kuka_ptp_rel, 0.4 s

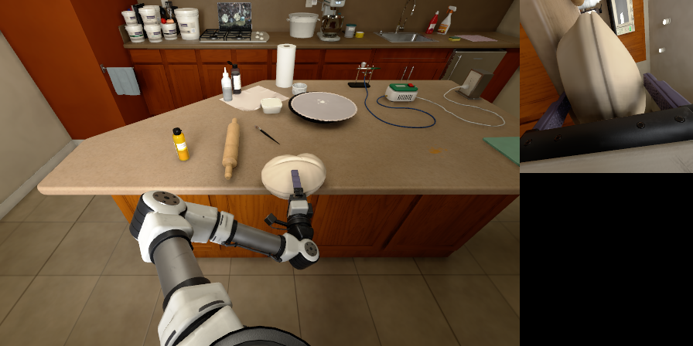R joints -39 85 127 124 32 -97 -26, 769 -107 960, 99 3 12, -12 0 99, 110. Torso joints 680. Base. Head 0 42. Camera 253 0 1479, 74 0 -67, 0 -100 0

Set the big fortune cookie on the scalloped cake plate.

PTP_REL {A1 -0.68, A2 -0.43, A3 -1.80, A4 -1.01, A5 -0.67, A6 2.31, A7 0.96}
GRIP(109.6)
